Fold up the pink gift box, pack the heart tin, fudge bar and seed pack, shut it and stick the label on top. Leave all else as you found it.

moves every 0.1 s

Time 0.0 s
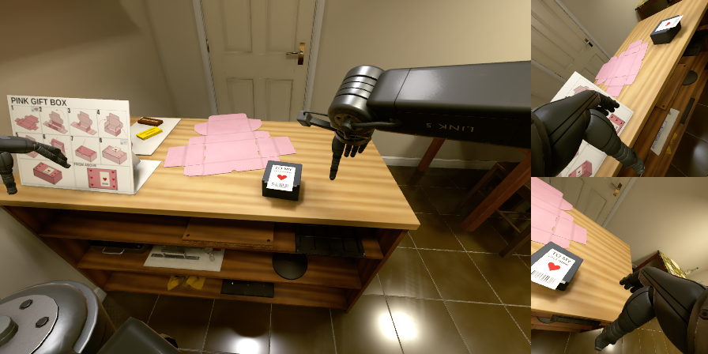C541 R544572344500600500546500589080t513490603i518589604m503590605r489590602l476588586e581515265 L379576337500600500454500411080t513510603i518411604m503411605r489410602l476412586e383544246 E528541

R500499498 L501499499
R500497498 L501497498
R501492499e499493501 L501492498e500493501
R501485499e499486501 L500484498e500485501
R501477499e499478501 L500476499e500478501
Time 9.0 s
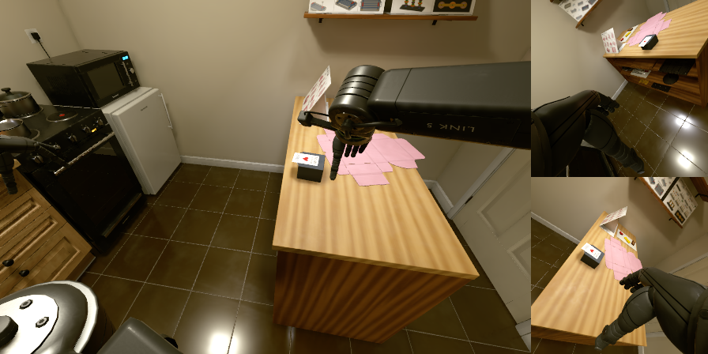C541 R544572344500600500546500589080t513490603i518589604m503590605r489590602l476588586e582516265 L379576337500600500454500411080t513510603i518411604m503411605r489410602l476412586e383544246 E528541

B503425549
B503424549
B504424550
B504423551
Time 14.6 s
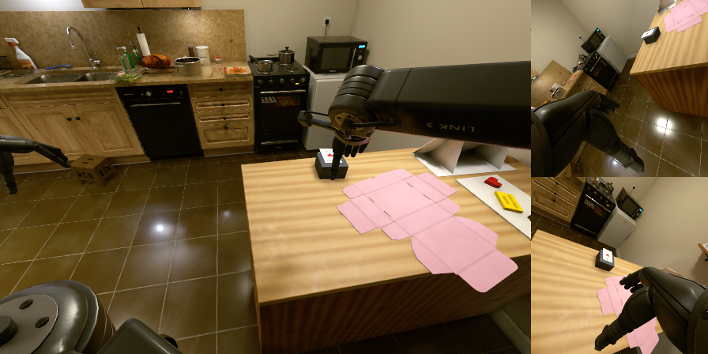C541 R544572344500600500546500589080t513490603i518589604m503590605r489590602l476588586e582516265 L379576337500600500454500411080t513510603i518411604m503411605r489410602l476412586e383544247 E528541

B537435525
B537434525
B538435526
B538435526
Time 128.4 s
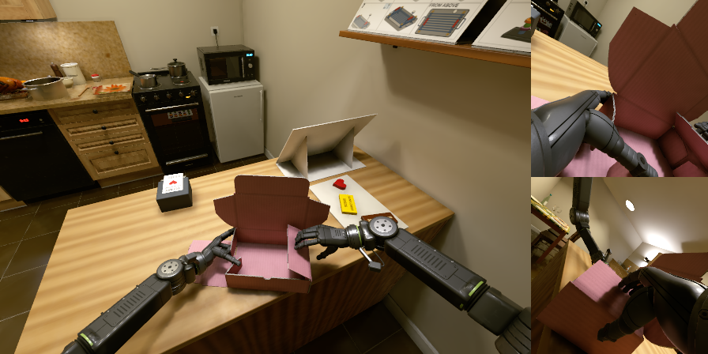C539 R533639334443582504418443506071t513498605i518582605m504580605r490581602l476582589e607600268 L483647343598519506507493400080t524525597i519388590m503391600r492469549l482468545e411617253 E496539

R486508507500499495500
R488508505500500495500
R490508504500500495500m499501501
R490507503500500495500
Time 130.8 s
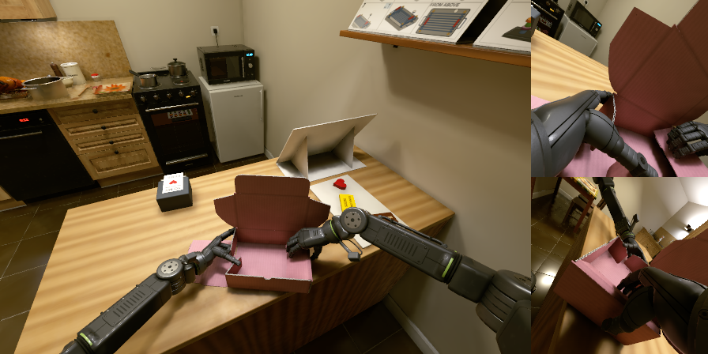C539 R531649336486599501401486507053t513509605i518575605m503576605r490572602l477573592e605593280 L483647343598519506507493400080t524525596i519388591m503391600r492469549l482468545e411617253 E496539

Rt500503499i500493500m500497500l500498500
R501502500500500498500t500504500i500492500m500495500l500496500
Rt500504500i499492500m500495500r500499500l500496500
Rt500504500i499492500m500495500l500496500
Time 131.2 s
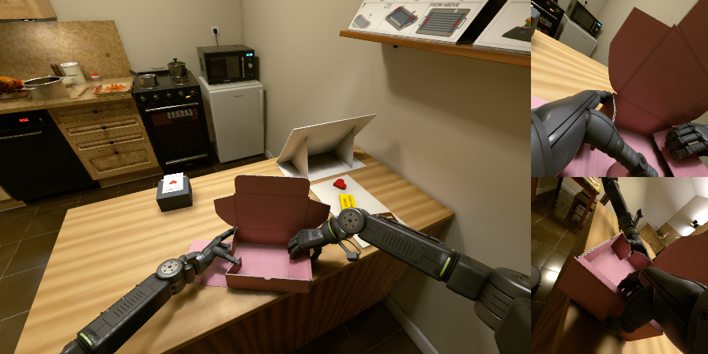C539 R532650336490599501401490507045t513514605i518571605m503572605r490572602l477568592e604593280 L483647343598519506507493400080t524525596i519388591m503391600r492469549l482468545e411617253 E496539

Rt500504500i500492500m500495500l500497500
Rt500504499i500492499r500499500l500497500 L500500500500500500500
Rt500504499i500492499m500496499l500497500
Rt500503499i500492499m500495499l500496500 Lt483500499m500501500
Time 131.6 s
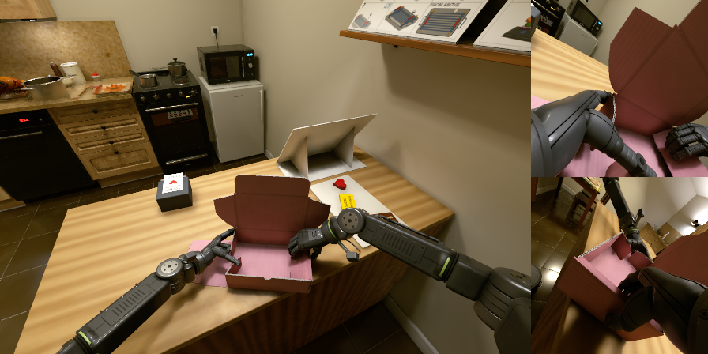C539 R532650336490600501401490507037t513518604i518567605m503568605r490571602l477565592e604593280 L483647343598519505507491401080t522525597i519388591m503391601r492469549l482468545e410616254 E496539

Rt500503500r500499500 L501501499t481501498
Ri500493500 Lt479499498
Rt500504500l500498500 Lt479498498
R502502499500500498500m500498500r500499500 L502504498504500500500t479498498
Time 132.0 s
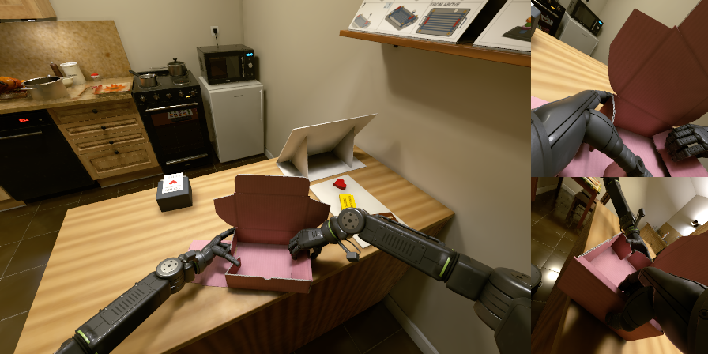C539 R532650336490599501401490507033t513519604i518564605m503565605r490570602l477561592e604593280 L482646343598519505507491401080t518527595i519389591m503392601r492469549l482468545e410616254 E496539

R505507499499500494500t500505499i499493499m500497500l500498500 L503507497506501501500t479496499
R506509499499500492500t500506499i499492499m500497500l500498500 L503509497506501501500
R506508499499500492500t500506499i500492499m500496500r500499500l500498500 L503508497
R504505500500500495500t500505499i500493499m500496500l500498500
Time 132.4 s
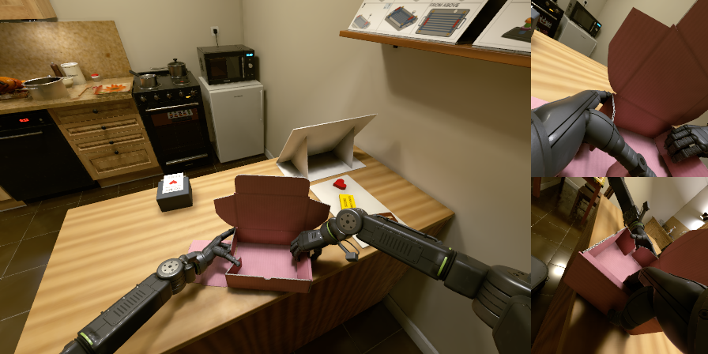C539 R534652336497600500400497507023t513525603i517559605m503562605r490569602l477559592e603593282 L483647343598519506507493400080t523527595i519388590m503392600r492469549l482468545e411617253 E496539

R502503500t500505499i500493499m500496500r500498500l500497500
Rt500506499i500493499m500496500l500497500
Rt501507498i500493499m500496499r500498500l500497500
Rt501507498i500492499m500496499r500498500l500497500
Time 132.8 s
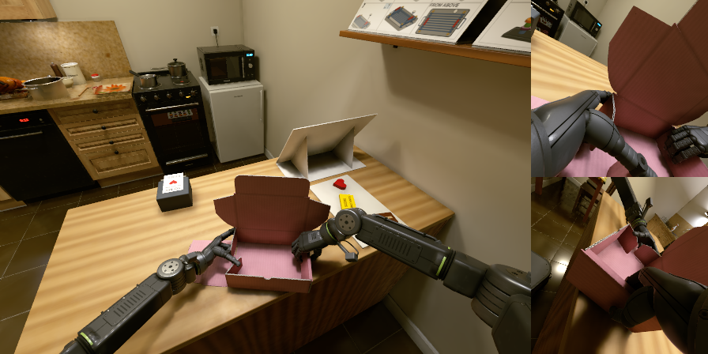C539 R534653336500600500400500507013t513529603i518555605m503557605r490567602l477556592e603592282 L483647343598519506507493401080t523527595i519388590m503392600r492469549l482468545e411617253 E496539

Rt501509497i500492498m500496499r500498500
Rt501510497i500491498r500498500l500498500 L500500500500500500500
Rt501511496i499490497m500497499r500498500l500498500
Rt501513495m500497499r500497500
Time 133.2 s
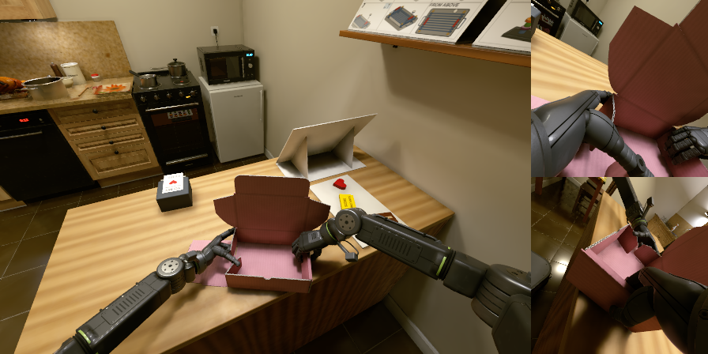C539 R534653336499600500400499507011t513530602i518553605m503555604r490565602l477553592e603592282 L483647343598520506508491401080t519527595i519388591m503392600r492469549l482468545e409615254 E496539

Rt501514495i499489497m500496499 Lt483497500
Rt501515494r500497499l501498499 Lt484496501
Rt502516493i500488496m501496499r500497499 Lt483494502
Rt502518493i500487496m501495499r500497500 L502505498505501500500t482493502
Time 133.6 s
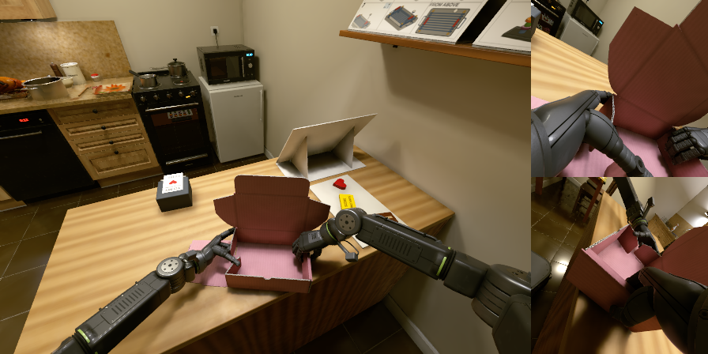C539 R534653336499600500400499507008t513531602i517552605m503553604r490561601l477552592e603592282 L483646343598519505507491401080t519526596i519388591m503392600r492469549l482468545e409615254 E496539

Rt502518492l500499500 L503508497507501500500t480495500
R499501500500500499500t502519492i499487496m500496499r500498500 L503509497507501500500t476497498
Rt502520491i499488496m500496499r500497500 Lt472495498
Rt503521490i500487495m500495499l500499500
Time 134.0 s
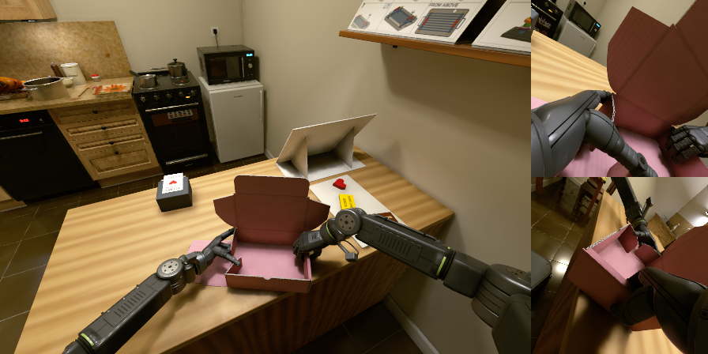C539 R534653336500600500400500507004t513533602i517549605m504550604r490559602l477551592e603592282 L483647343598519506507494400080t524526596i519387590m503392600r492469549l482468545e411617253 E496539

Rt503523488i500486494m500494498r500497500
Rt503524488i500485494r500497499 L501507498
Rt503525487i499484494r500497499l500499500
Rt504526486m500494497r500497499 L502504499500501500500
Rt504527485i497483493r500498500 L503499500493501501500
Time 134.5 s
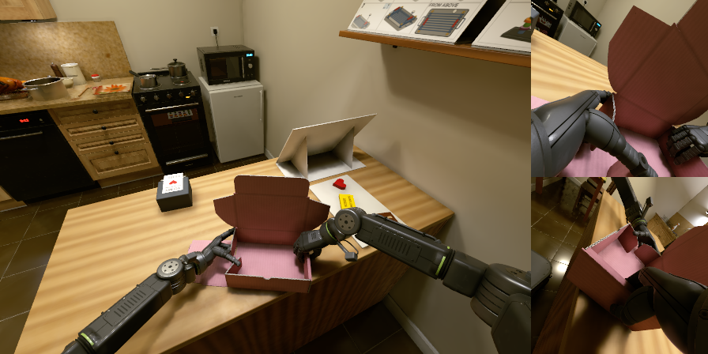C539 R534653337500600500400500507003t514533603i520549605m503550604r490554601l477550592e603592282 L483647343598519505507493401080t523526596i520387590m503392600r492469549l482468545e411617254 E496539

Rt503528484i497483492m500493497l500499500 L503494500486501501500
Rt504529483r500498500 L502491501483501502500
Rt505530482i501482491l500498500 L494490503485500501500t493500499
L483490505490500501500t502501500m500502502
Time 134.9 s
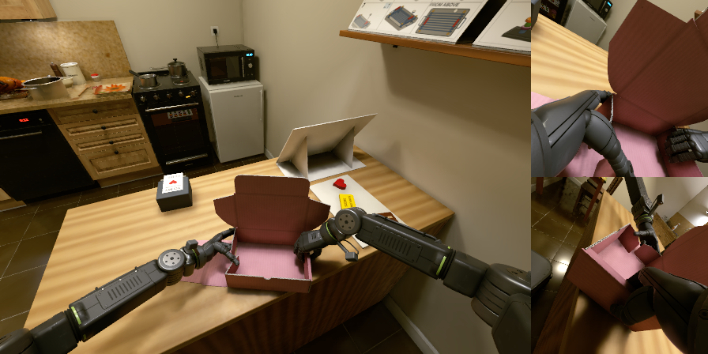C539 R534653336500600500400500507003t513533603i517549605m503549604r490552601l477550592e603592282 L483645343598522501507473404080t500523595i519388591m504391600r492469549l482468545e402605263 E496539

Rt505531481i499481491m501493497r500498500 L469488504495500500500m500503502
L457486502t504501500m500501501
Rr500498500l501497499 L454486490t500500499m500500499
L458488474t498500500m500499499e473486471
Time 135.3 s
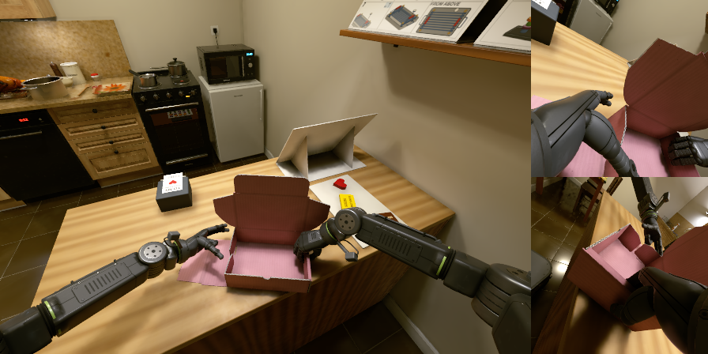C540 R534653336500600500400500507003t513533602i518549605m504550604r490551601l477549592e603592281 L470641344598522500507469405080t506525595i519389592m503393601r492469549l482468545e395599259 E496539

L470489466502503502500e474484471
L483490468505506505500
R500501499t504531481r500498499 L494491477508509509500
L501493484510511511500
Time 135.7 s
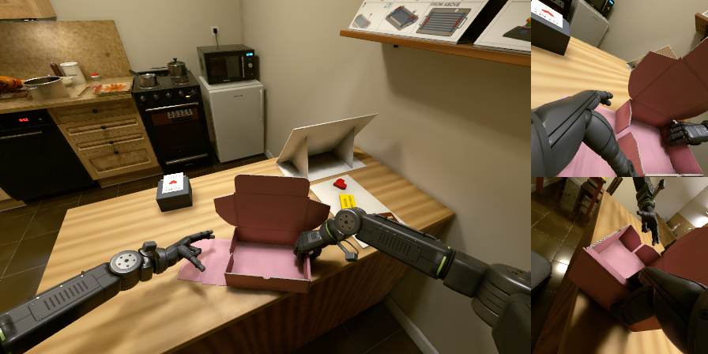C539 R534653336500600500400500507003t514533602i518549605m504550604r490550601l477549592e603592282 L462637333596527496504474404080t505523597i519389592m503392601r492469549l482468545e388594251 E496539

L504492490511513512500
L506492491512514513500
L506492492512514513500
L506492491512514513500
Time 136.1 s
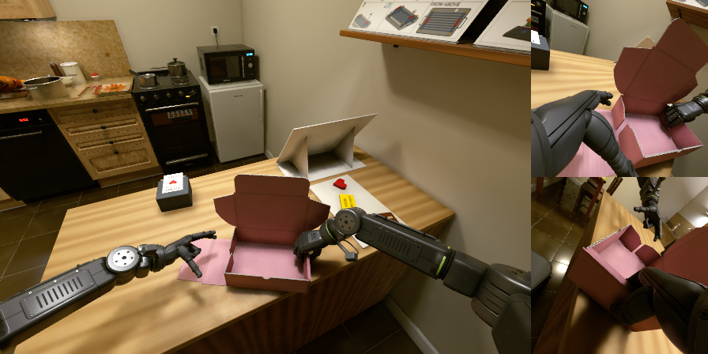C540 R534653336500600500400500507003t514533602i518549605m504550604r490550601l477549592e603592281 L463635329589543487491487401080t505523597i519389592m503392601r492469549l482468545e386590252 E496539

L506492491512513513500
L506492492512513513500
L507492492512513513500
Ri498480490m500492496r500498500 L507491491512514513500
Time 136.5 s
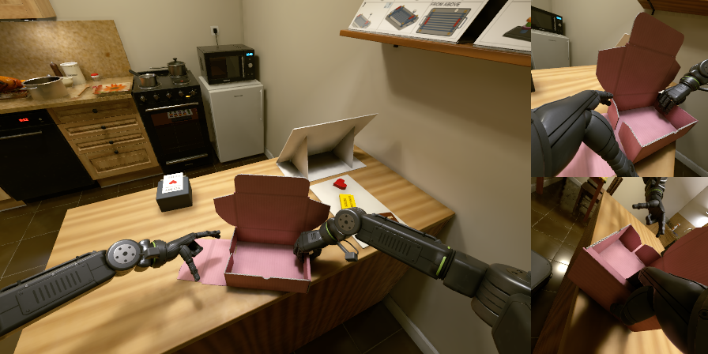C539 R534653336500600500400500507003t514533602i518549605m504550604r490550601l477549592e603592281 L465633327578559481477499403080t505523597i519389592m503392601r492469549l482468545e385586254 E496539

L507492491512514514500
L506492491512513514500
L507492491511513513500
L507492491511513513500
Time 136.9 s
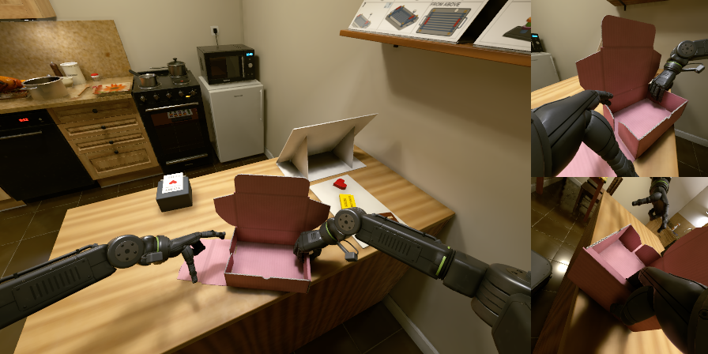C540 R534653336500600500400500507003t514533602i519549605m504549604r490550601l477549592e603592281 L467631323564574479461508408080t505523597i519389592m503392601r492469549l482468545e384582256 E496539

L507492490512513513500
L507492490512513513500e499489507
L505494492509511510500
L503496496505506506500
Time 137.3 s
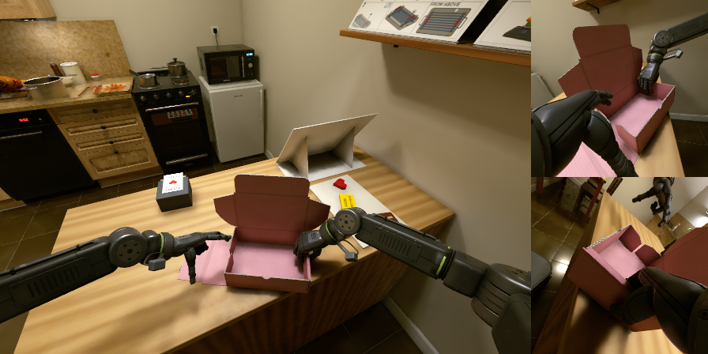C539 R534653336500600500400500507003t514533602i519549605m504549604r490550601l477549592e603592281 L469629321549585481446513417080t505523597i519389592m503392601r492469549l482468545e383579258 E496539

hold
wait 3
Ri498479490r500497499l501498500
L501499498
hold
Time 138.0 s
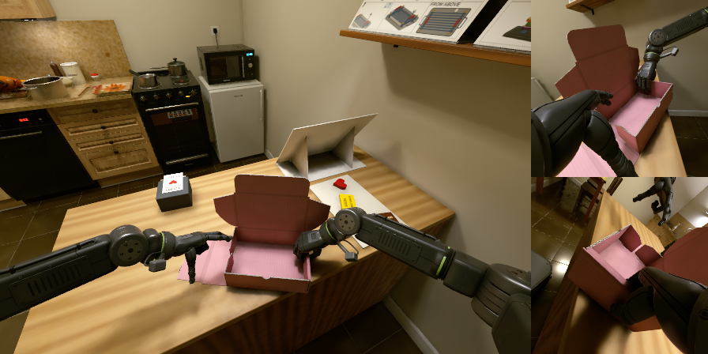C539 R534653336500600500400500507003t513533602i517549605m504549604r490550601l477549592e603592281 L469628320547587482444513418080t505523597i519389592m503392601r492469549l482468545e383578258 E496539

hold
hold
hold
Lt518495504i500498498m500498499r500500501
Lt545467505i501497497m500492496r500502517l501502505
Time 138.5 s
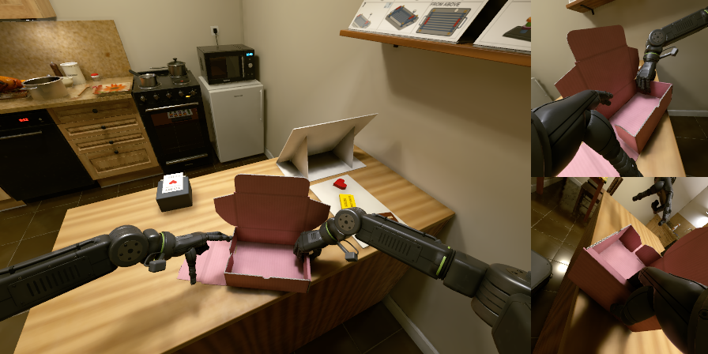C539 R534653336500600500400500507003t513533602i517549605m504549604r490550601l477549592e603592282 L469628320547587482444513418080t515521599i519389592m503391600r492469550l482469546e383578258 E496539

Lt558438492i503493493m500486492r498479546l497494530
Lt541417472i503491491m500485490r493432545l489462542
Lt500418461m500490492r494414517l481432521
Lt481446472m500493493l486436497
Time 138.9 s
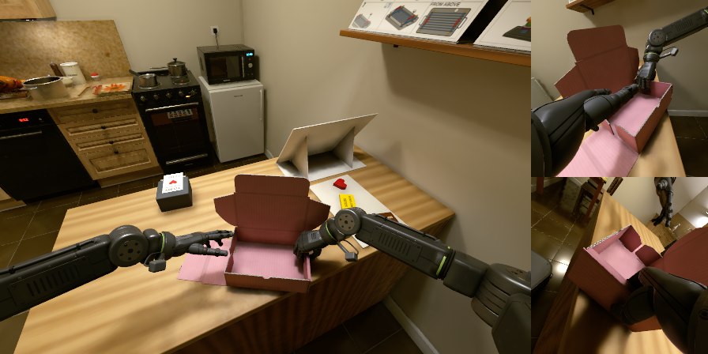C539 R534653336500600500400500507003t513533602i517549605m504549604r490550601l477549592e603592282 L469628320547587481444513418036t564427569i522382585m503375590r486398597l467420587e383578258 E496539

Lt482477489l495468489
Lt491497501i497508508m500506505r500495496l499492494
Lt495512508i492534521m499540519r501523511l500507505
Lt489524510i493561522m500577504r504560507l507537510
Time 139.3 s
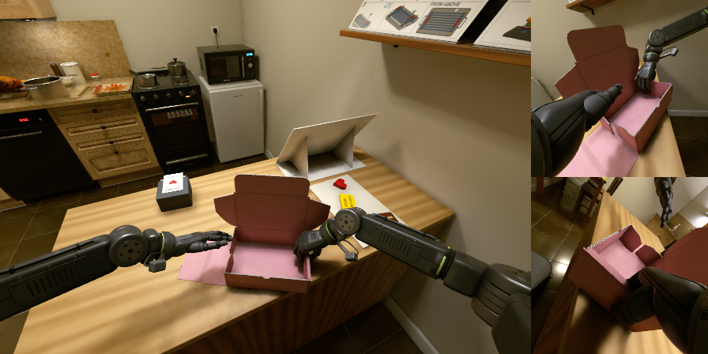C539 R534653336500600500400500507003t513533602i517549605m504549604r490550601l477549592e603592282 L469628320547587482444513418009t547422570i516402600m503398603r486399597l466406580e383578258 E496539

Lt480534506i496562512m502578471r506576476l514562492
Rt503530482m500493497 Lt475535496i500547500m503548461r505554457l514554470
Lt480526494i501523497r503521465l513526464
Lt488512496l505504479
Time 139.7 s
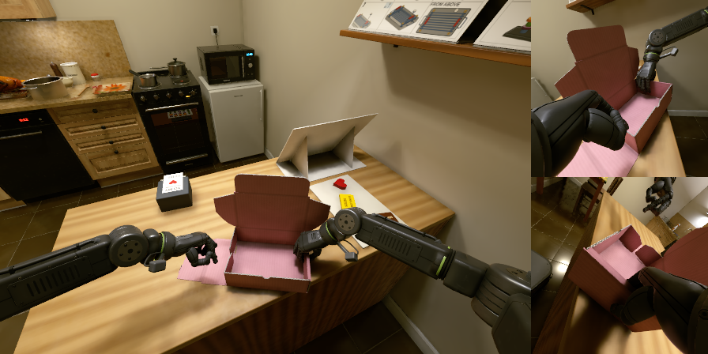C539 R534653336500600500400500507003t513533602i517549605m503549604r490550601l477549592e603592282 L469628320547587482444513418000t522460569i514457606m505463567r492466560l481468554e383578258 E496539

Lt494505498i500502499m500501495r500500495
L505500498501500501500t498502499i500502499m500500496r500500496l500500498
L525500495505498504500t499501499
L546499491510495506500t499500499i500499500
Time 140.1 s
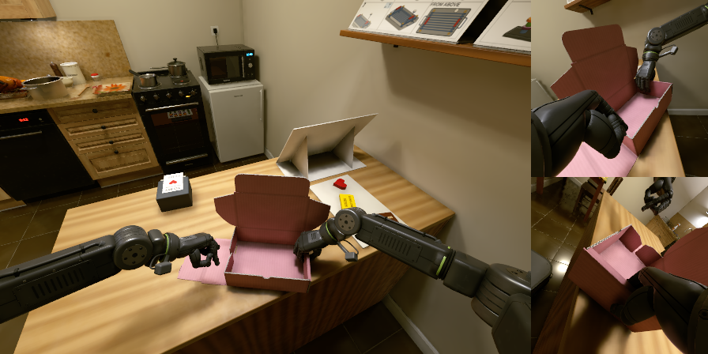C539 R534653336500600500400500507003t513533602i517549605m503549604r490550601l477549592e604592282 L473629319544588485444513418000t519463568i515461604m505463563r492466556l481468551e384578259 E496539

L562497489514493507500i500499500
L566495490516491507500t499500500i500499500
Rr501497499l500497499 L566494491516491507500
L565495492516491507500i500499500
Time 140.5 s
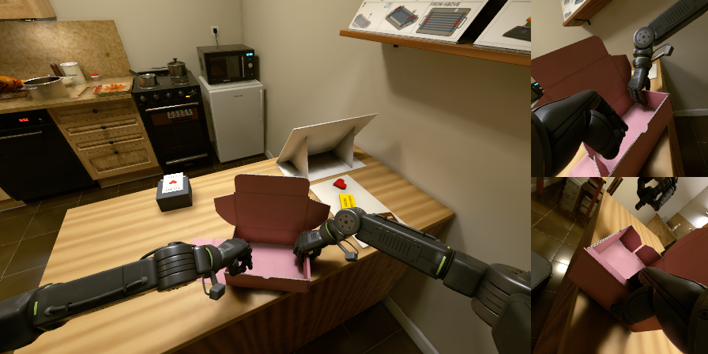C539 R534653336500600500400500507003t513533602i517549605m503549604r490550601l477548592e603592282 L495628317536593504450523416000t518463568i515462604m505463563r492466555l481468550e395592267 E496539

L566498494515494508500i500499500
L566502497514497509500i499498501
L566505499513500510500
L564508500513501510500i500499501e568518523
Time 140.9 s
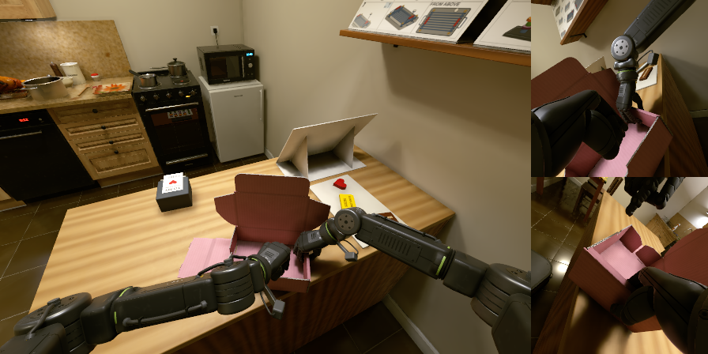C540 R534653336500600500400500507003t513533602i517549605m503549604r490549601l476548592e603592281 L518629317526594521450532419000t518463568i515461604m505463563r492466555l481468550e417606275 E496539

L554513500511502509500i500499501
L541517500508501507500
L523514499505501505500
hold
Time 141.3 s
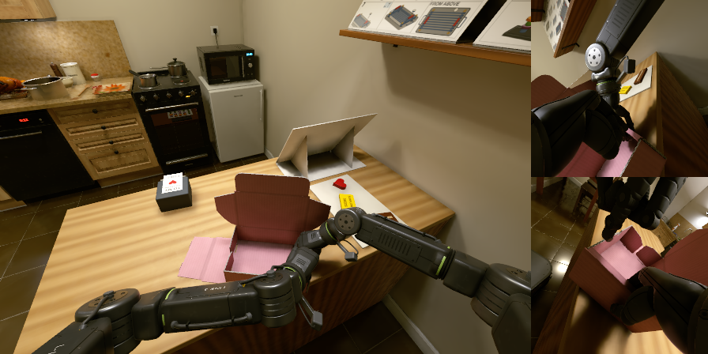C540 R534653336500600500400500507003t513533602i517549605m503549604r490549601l476548592e603592281 L531633317519594529447535423000t517463568i515461604m505463563r492466555l481468550e434610279 E496539

hold
hold
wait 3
L498500500
hold
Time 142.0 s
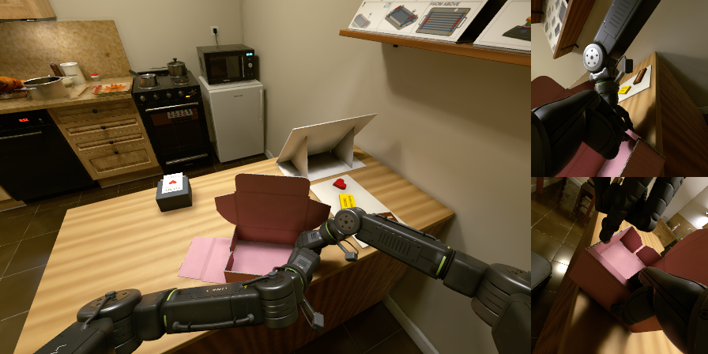C540 R534653336500600500400500507003t513533602i517549605m503549604r490549601l476548592e603592281 L531634317518594530446535423000t517463568i515461604m505463563r492466555l481468550e435610279 E496539

hold
hold
R495501504500497500500 L497499503500497500500
R490501508500494500500 L494499507500494500500
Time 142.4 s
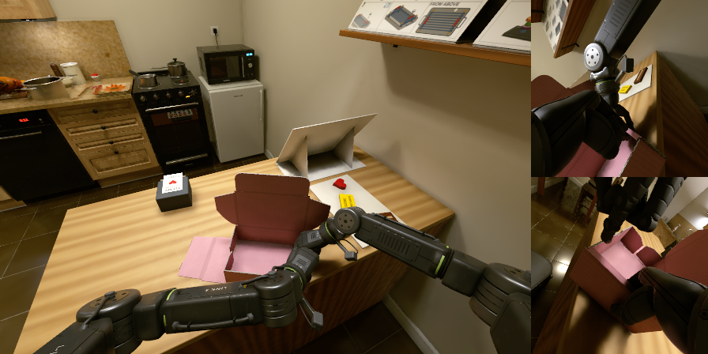C539 R533653337500600500400500505003t513533602i517549605m503549604r490549601l476548592e602592282 L530634318518594530448535422000t517463568i515461604m505463563r492466555l481468550e435610280 E496539

R486501511500492500500 L492499511500492499500
R485501512500492500500 L491500512500491499500
R485501512500491500500 L491499512500491499500
R485501512500491500500 L492499511500491500500
